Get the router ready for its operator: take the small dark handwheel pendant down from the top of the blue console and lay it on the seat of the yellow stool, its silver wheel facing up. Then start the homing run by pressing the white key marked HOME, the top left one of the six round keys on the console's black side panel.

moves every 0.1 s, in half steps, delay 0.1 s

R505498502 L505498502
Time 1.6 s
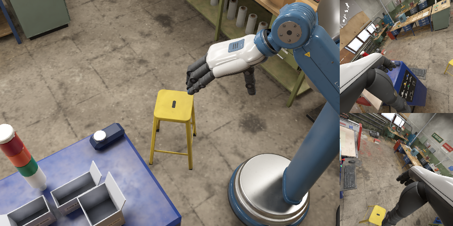C553 R522672544500600500402500521136t521485675i530648677m506649678r482650673l460647646e614632632 L538669403500600500598500480136t521515675i530352677m506351678r482350673l460353646e644670344

L500508496504504502500t500497501i500503501m500504500r500504500l500503501
L488526483510510507500t500493501i500507501m500507500r500507500l500505503
L476542476515514511500t500490501i500510501m500510500r500510500l500507504
L470548473515516511500t500490500i500510500m500510500r500510500
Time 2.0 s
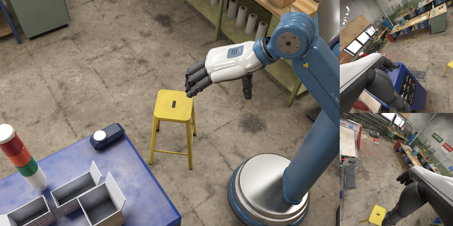C553 R522672545500600500402500521136t521485675i530648677m506649678r482650673l460647646e614632632 L536673401497600504597504476131t521510677i530358678m506357678r482356673l460357648e642677342

L467548476514518513500t500490500i500509500m500511500r500510500l501505503
L459552479515522516500t500495500i500509500m500505500r500505500l501506503e449630510
L451558482515524520500t500495500i500504500m500505500r500505500l500504502e455628517
L440562488514526522500t500499500i500499500m500501500r500505500l500504502e458618525
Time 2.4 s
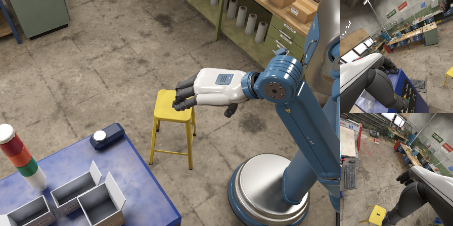C553 R522672543500600501402500521136t521485675i530648677m506649678r482650673l460647646e614632632 L526684396487598517591518463109t522499677i530370678m506368678r482366673l461365652e630707342

L429560497512526523500t500494501i500501500m500502500l500503501
L418556502509526524500t500499500i500499500r500501500l501500500
L411554508505524524500i500499500r500501500l500501500
L410546514499520522500t500494500i500502500m500502500
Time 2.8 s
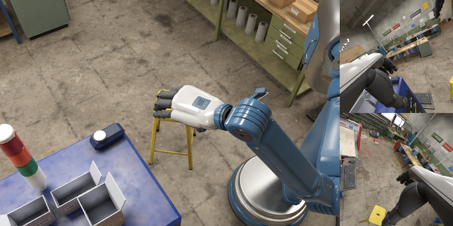C553 R522672544500600500402500521136t521485675i530648677m506649678r482650673l460647646e614632632 L509697396476593529578536449105t522496677i530370678m506370678r482371673l461367653e622728347

L413536518496516518500t500486500i500507500m500504500e446512526
L418528520493514515500t499500500i500499500m500501500
L424524523490512513500t500505500i500499500m500501500
L429518525489510510500t500508500m500499500l501503501e417516553
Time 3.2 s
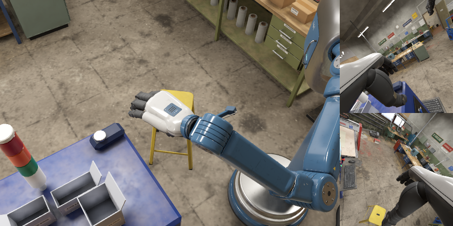C553 R522672544500600501402500521136t521485675i530648677m506649678r482650673l460647646e614632632 L489705399471591529566541437097t521490677i530372678m506372678r482371673l461369653e612731353

L430516528486508507500e403520568
L427518531481508503500e392518585
L424518532478508501500e394496584
L423516529473508497500e406470576
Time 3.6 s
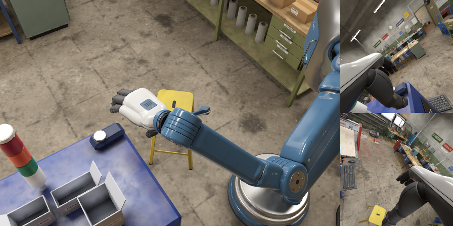C553 R522672544500600501402500521136t521485675i530648677m506649678r482650673l460647646e614632632 L473710403471593522560536428102t521495677i530372678m506372678r482371673l462372654e593733366

L427514526469506495500
L430514523469506491500
L436514521468504488500
L447512516470504489500
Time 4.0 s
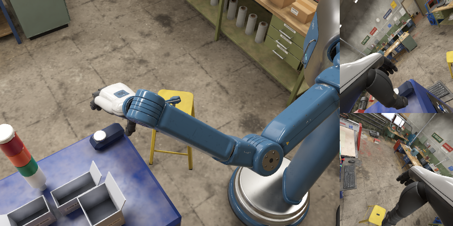C553 R522672544500600501402500521136t521485675i530648677m506649678r482650673l460647646e614632632 L457715408479598505557516419102t521495677i530372678m506372678r482371673l462372654e575725380

L462510511474502490500
L480504504483500494500
hold
hold
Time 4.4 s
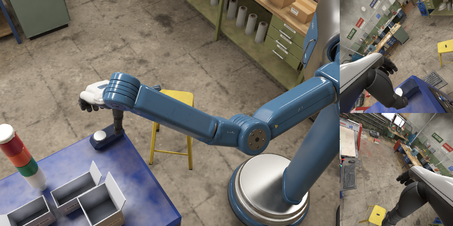C553 R522672544500600500402500521136t521485675i530648677m506649678r482650673l460647646e614631632 L449718409487599491556500417102t521495677i530372678m506372678r482371673l462372654e565714392

L508496497
hold
hold
hold
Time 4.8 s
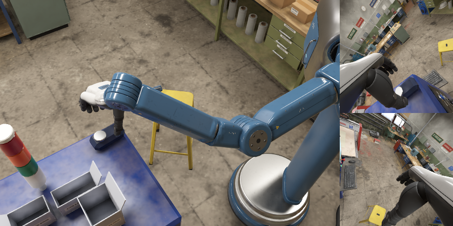C553 R522672544500600501402500521136t521485675i530648677m506649678r482650673l460647646e614631632 L450718408485598490556500417102t521495677i530372678m506372678r482371673l462372654e565714391

L506496507
L508494506
hold
hold
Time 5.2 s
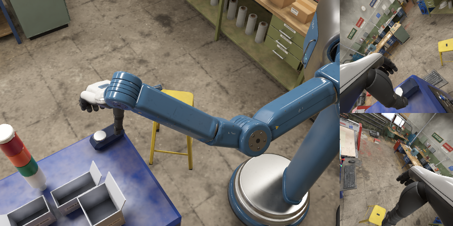C553 R522672544500600500402500521136t521485675i530648677m506649678r482650673l460647646e614632632 L449718409485598490556500417102t521495677i530372678m506372678r482371673l462372654e565714391

hold
L506500501t500501500i500499500l499499500
L505518494500496500500t500498500i500502500m500504500r500504500l499507501
L502538486500492500500t500494500i500506500m500507500r500508500l500508501
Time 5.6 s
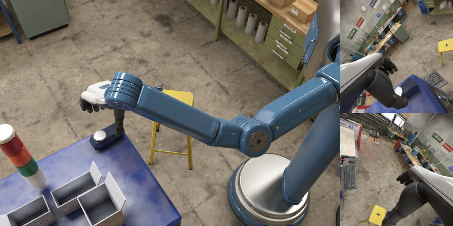C553 R522672544500600500402500521136t521485675i530648677m506649678r482650673l460647646e614632632 L450718408485598490556500417103t521495677i530371678m506372678r482372673l461371654e565714391

L501550483501492498500t500491500i500509500m500510500r500510500
L501552487500494500500t500490500i500510500m500505500r500505500l500503500
L501548494500496500500t500497500i500504500m500505500r500505500
L502542501t500498500i500504500m500504500
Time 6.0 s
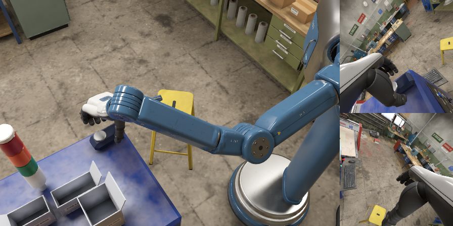C553 R522672544500600500402500521136t521485675i530648677m506649678r482650673l460647646e614632632 L449729404487599489561500421083t522485677i530382678m506381678r482381673l461381655e568720388

L502536505t500501500i500500499m499500500
L504532506t500494500i500504500m500501500
L505518504t500500499i500501500m500501500
L505504504t500498500
